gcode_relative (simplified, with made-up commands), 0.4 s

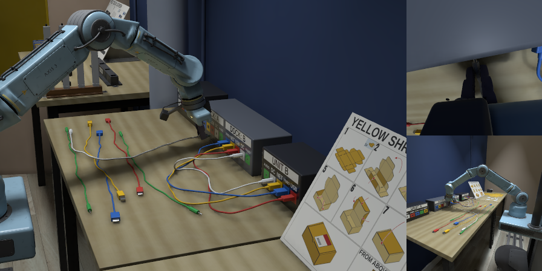R 699 228 42, 23 0 -97, 0 -100 0, 10. Base. Camera 127 -1364 608, 32 89 -32, 94 -34 0

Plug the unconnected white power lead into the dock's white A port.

G91 G1 X4.7 Y-1.6 Z1.0 A0.0 B0.0 C0.0 S0.0
